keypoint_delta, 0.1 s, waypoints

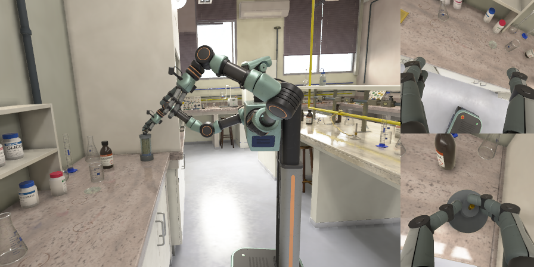R -393 289 1651, -70 71 -7, -31 -21 93, 19, tips 0 -17 143, 12 8 142, -12 30 147. L -133 72 920, -68 73 -2, -27 -21 94, 126, tips 0 75 145, 12 -74 147, -12 -74 147. Base. Camera 493, -1 19 98, 100 4 0

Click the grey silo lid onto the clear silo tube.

R500502501507504482495496519t500489502i500521504m500500500 L500500500500501500500500500i500500500m500500500 B500501500
